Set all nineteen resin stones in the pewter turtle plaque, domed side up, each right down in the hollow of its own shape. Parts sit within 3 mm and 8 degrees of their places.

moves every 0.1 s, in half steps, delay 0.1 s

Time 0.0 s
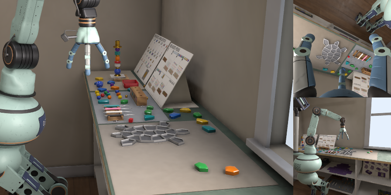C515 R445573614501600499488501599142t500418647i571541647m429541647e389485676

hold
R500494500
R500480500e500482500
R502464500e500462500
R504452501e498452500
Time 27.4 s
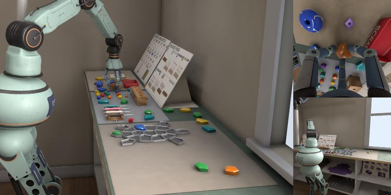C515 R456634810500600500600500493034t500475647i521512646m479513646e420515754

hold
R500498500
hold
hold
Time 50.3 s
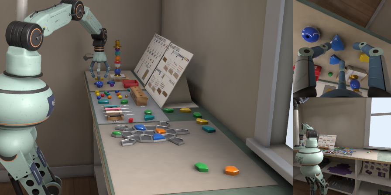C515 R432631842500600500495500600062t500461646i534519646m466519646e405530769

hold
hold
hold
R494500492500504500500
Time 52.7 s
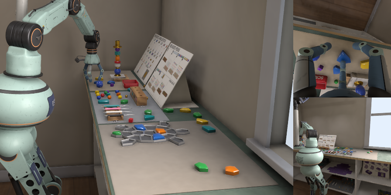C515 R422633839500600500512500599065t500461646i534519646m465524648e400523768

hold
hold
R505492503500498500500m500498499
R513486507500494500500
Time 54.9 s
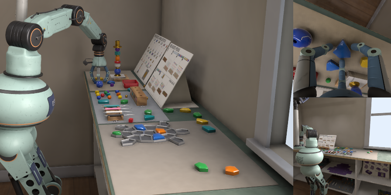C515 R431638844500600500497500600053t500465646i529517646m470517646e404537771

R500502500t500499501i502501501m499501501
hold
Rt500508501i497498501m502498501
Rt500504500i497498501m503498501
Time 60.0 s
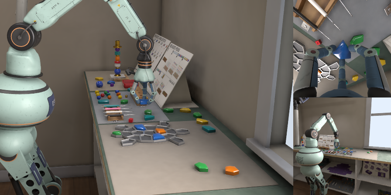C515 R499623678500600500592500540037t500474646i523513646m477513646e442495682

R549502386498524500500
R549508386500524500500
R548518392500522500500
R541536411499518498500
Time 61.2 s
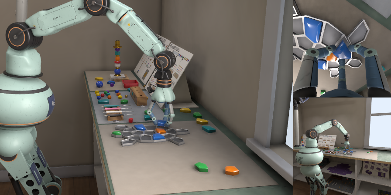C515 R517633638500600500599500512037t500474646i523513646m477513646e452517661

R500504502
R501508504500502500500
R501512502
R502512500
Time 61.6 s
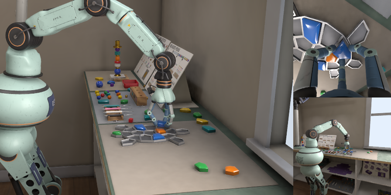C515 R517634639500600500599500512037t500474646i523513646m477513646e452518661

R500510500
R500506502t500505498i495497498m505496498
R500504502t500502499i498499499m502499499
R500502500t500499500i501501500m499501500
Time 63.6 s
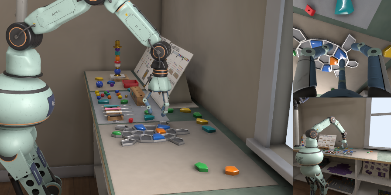C515 R513625653500600500599500490056t500464646i531518646m469518646e448507668

R470500618500552502500
R468504618500552500500
R469510614500550500500
R476520595502542500500
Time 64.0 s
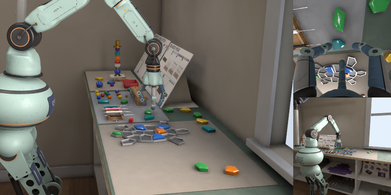C515 R506626679500600499588499453060t500462646i533519646m468518646e446501681

R482528574502532500500
R490522539502518500500
R496514516500508500500
R499506504
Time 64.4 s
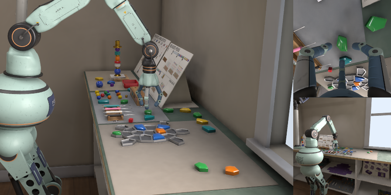C515 R503630692500600500577500436060t500462646i533519646m468518646e446501690

hold
hold
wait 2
R500514500t500505500i496498500m504498500
R500526502
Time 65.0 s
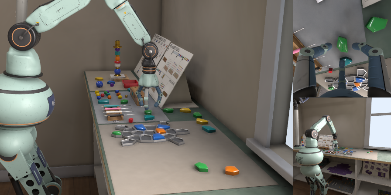C515 R503631692500600500577500436060t500462646i533519646m468518646e447502690

R500532502i496498500
R500530500i497498500m503499500
R500520500t500505499i493496498m507496498
R500512500t500502500i498499500m502499500
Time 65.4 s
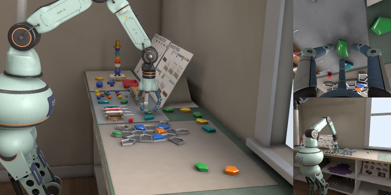C515 R503637693500600500577500436051t500467646i529517646m471517646e449506690

Rt500505499i494497499m505497499
Rt500498501i503501501m497502501
Rt500504501i497498501m502499501
Rm502499501
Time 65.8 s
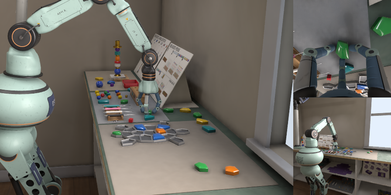C515 R503639693500600500577500436041t500471646i524514646m476514646e450507690

Rt500505500
Rt500505500i496497500m504498500
Rt500502499i498499499m501499499
Rt500505498i494497498m505497498
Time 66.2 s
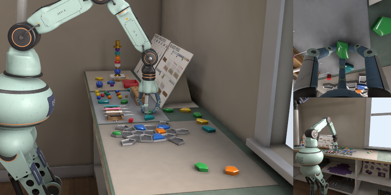C515 R503638693500600500577500436037t500474647i523513647m477514647e450507690

Rt500506498i492496497m507496497
R500494500t500506498i492495497m507495497
R500486500
R500476500t500506498m507496498
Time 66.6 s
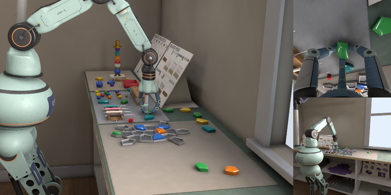C515 R503638693500600500577500436035t500475646i522513647m478513646e450507690

R500470500
R500472500
R500480500m508496497
R498490500i492495497
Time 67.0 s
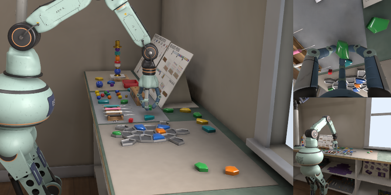C515 R503632693500600500577500436034t500475647i522513647m478513646e447503690

hold
hold
hold
R502490499502494500500
R503478495502484500500
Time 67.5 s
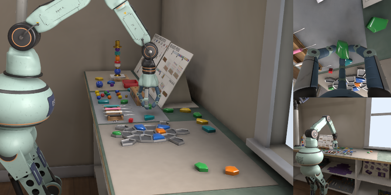C515 R503631693500600500577500436034t500475647i522513647m478513646e447502690

R506472485500466500500
R510472478500448500500
R514482470500432500500
R515494467500424500500
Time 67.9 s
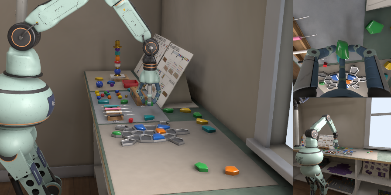C515 R504626690500600500590500457034t500475647i522513647m478513646e445499688

R515500467500422500500
R515500467500420500500
R515500467500420500500
R515502467500420500500
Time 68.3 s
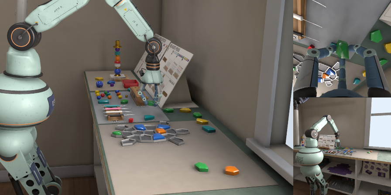C515 R507625682500600500599500514034t500475647i522513647m478513646e446500685

R515500467500420500500
R515500467500418500500
R515500467500420500500
R515500467502420500500
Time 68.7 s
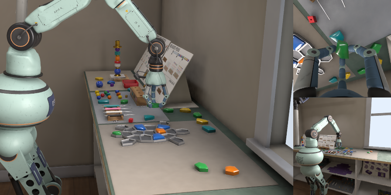C515 R511625675500600500573500568034t500475647i522513647m478513646e447503681

R515500467502420500500
R515500465500418498500
R515500467500418498500
R515500467500420500500
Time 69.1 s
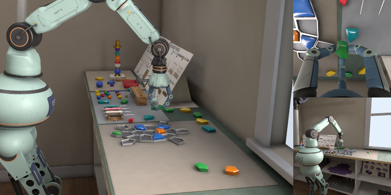C515 R514625668500600500522500598034t500475647i522513647m478513646e449505677

R515500467500420500500
R515502467500420498500
R515508467500420498500
R514516468500422500500m507495497
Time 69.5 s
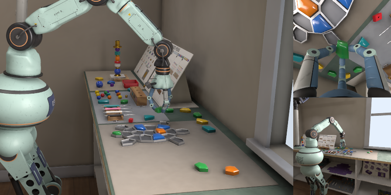C515 R517625660500600500463500593034t500475647i522513647m478513646e450508673

R513526472500436500500
R509534480500454500500
R504526491500474498500
R501516496
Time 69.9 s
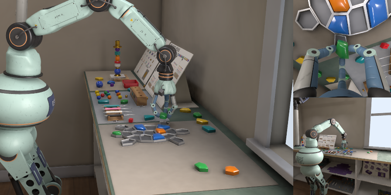C515 R519630654499600500425499566034t500475647i522513647m478513646e452515670

R498508500498498500500
hold
R502500500500500500500
hold
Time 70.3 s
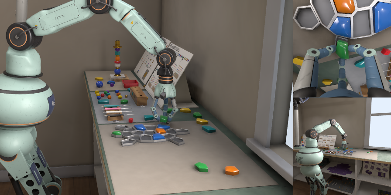C515 R520633654500600500422500562034t500475647i522513647m478513646e453516670

hold
hold
R502504500
R502508499
R502512500
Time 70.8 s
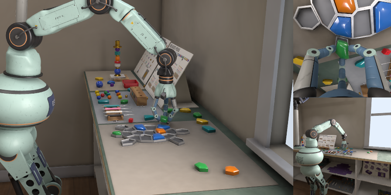C515 R520633654500600500422500562034t500475647i522513647m478513646e453516669

R502510500
R500510500
R500508500t500505498i494496497m505497498
Rt500502499i498499499m502499499
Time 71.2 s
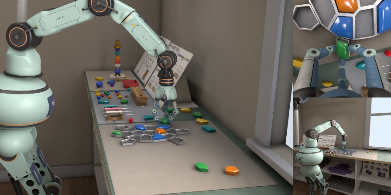C515 R520635654500600500422500562034t500475647i522513647m478513646e454518669

Rt500499500i501501500m499501500
R500500500t500497500i503502500m497502500
Rt500497500
hold
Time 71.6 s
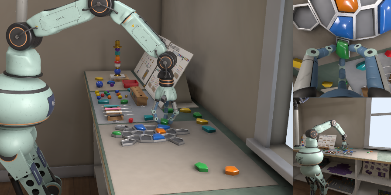C515 R520636654500600500422500562039t500473647i524514647m476514646e454518669

Rt500498500
Ri501500500
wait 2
R498486501
R494468507500504500500
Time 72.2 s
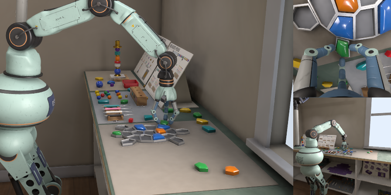C515 R520636654500600500422500562043t500471647i525515647m475515646e454518669

R480452524500516500500
R462448544500530500500t500494500i505503500m495503500
R444466568500544502500t500492500i507504500m493504500
R435494581500552502500
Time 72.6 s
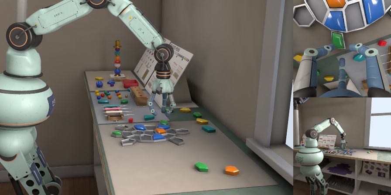C515 R516627659501600500429500571044t500470647i526515647m474515646e450509672

R440518574500548502500t500496500
R455526555500538500500i502501500
R473522532502522500500
R491512512502508500500
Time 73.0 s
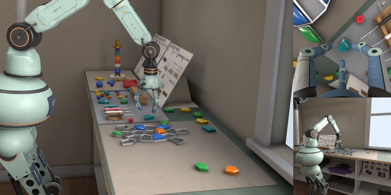C515 R504629674500600500458501591058t500463647i532518647m468519646e446501680

hold
R500502500
hold
hold
hold
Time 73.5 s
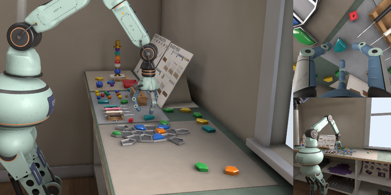C515 R502631676500600500461500592059t500463647i532519647m468519646e446501681

R503514497t500505500i496498500m504498500
R505530495
R503534497i496498500m504498500
R502532500t500503499i496498499m503498499
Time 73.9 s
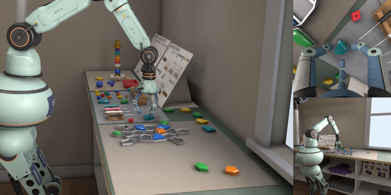C515 R503635675500600500461500592052t500467647i530517647m471517646e448504681

R500522500t500506498i492495498m507495498
R500514500t500501500i499500500m500499500
Rt500499501
hold
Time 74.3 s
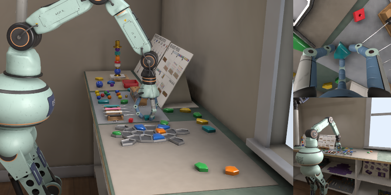C515 R503639675500600500461500592042t500471646i525515646m475514645e450507680

Rt500497501i502501501
Rt500504501i497498501m505497501
Rm508496500
Rt500505500i496497500m504498500
Rt500506500i495497500m505498500
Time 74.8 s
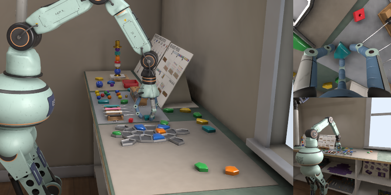C515 R503639675500600500461500592042t500471647i525515647m476514647e450507680

Rt500503499i497498499m502499499
Rt500505498i493496497m506497498
Rt500507497i491495496m508495496
hold
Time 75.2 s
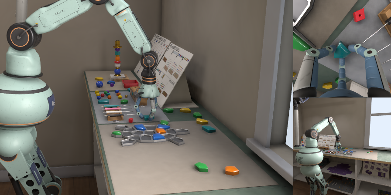C515 R503639675500600500461500592035t500475646i522513646m479512646e450507680

R500498500
R500492500t500506498i493495497
R500482500
R500472500
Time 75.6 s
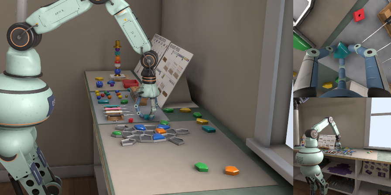C515 R503638675500600500461500592034t500475646i522513646m479512646e450507680

R500468500
R500474500
R500484500
R500494500500500502500
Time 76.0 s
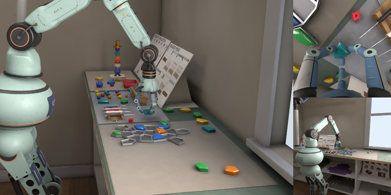C515 R503632675500600500461500592034t500475646i522513646m479512646e447503681

hold
hold
R502488492500498500500
R508476477500496500500
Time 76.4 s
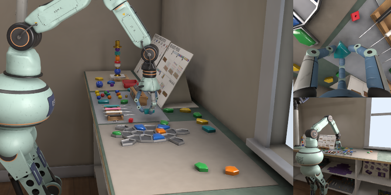C515 R503631675499600500461500592034t500475646i522513646m479512646e447502681

R517470449500492500500
R526472420500488500500
R532482397500486500500
R536496387500484500500
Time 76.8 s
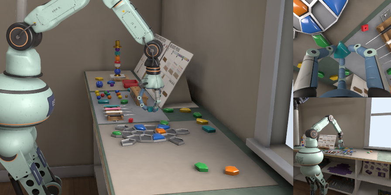C515 R507625662500600500454500589034t500475646i522513646m479512646e446501675

R537502384500482500500
R537502384500482498500
R537506386499484498500
R536514389498484500500
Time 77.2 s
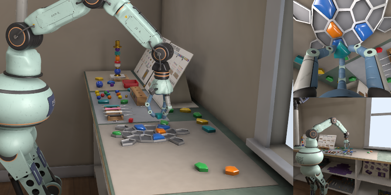C515 R515625637500600501443499582034t500475646i522513646m479512646e449510662

R532528407500486500500
R524536430500490498500
R514528462499494498500
R504516484
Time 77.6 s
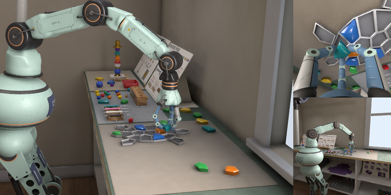C515 R521631618499600501436499577034t500475646i522513646m479512646e452526651

hold
R500504500
hold
hold
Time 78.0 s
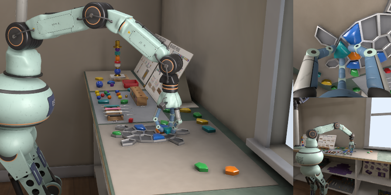C515 R521633617500600500435500576034t500475646i522513646m479512646e452529650

hold
R500502502
R498506501
R498506501
R500506502
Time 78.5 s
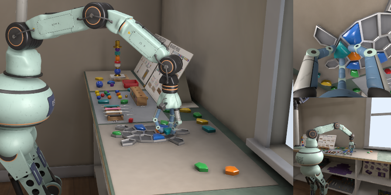C515 R521633617500600500435500576034t500475646i522513646m479512646e452529650

R500506500
R500506500t500504498i495497498m506497498
Rt500502499i498499499m502499499
Rt500499500i501501500m499501500
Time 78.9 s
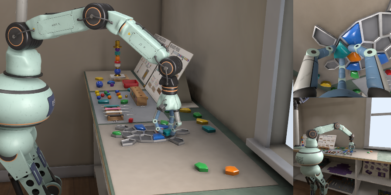C515 R521635618500600500435500576034t500475646i522513646m479512646e452529650

Rt500497500i503502500m497502500
Rt500497500
hold
hold
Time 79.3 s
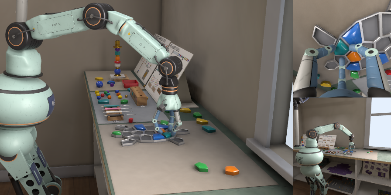C515 R521635618500600500435500576040t500472646i525515646m477513646e452530650

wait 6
R501484504
R500466515500502500500
R501456544500508500500t500499500m499500500
R504456575500512500500t500493500i505503500m494504500
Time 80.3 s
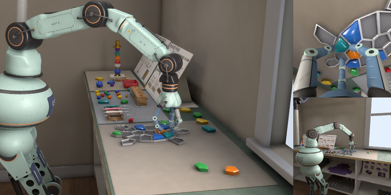C515 R521631619500600500436500577041t500472646i525515646m476514646e452526651

R507472603500516502500t500492500i507504500m492505500
R508490617500518502500m493504500
R506500623500518500500
R506500625500518500500m498501500
